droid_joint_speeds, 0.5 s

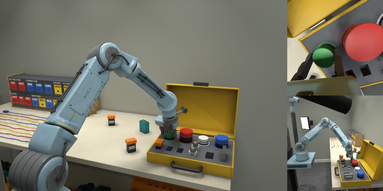R joints 3 45 -28 95 36 35 129, 634 -213 69, 33 -9 -94, -26 -97 0, 56. Torso joints 491. Base. Camera -336 -465 544, 89 37 -27, 38 -93 -2

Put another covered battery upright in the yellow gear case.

[-0.07, -0.07, -0.08, -0.02, -0.11, 0.13, 0.04, 0.22, 0.000, 0.000, 0.000, 0.000]
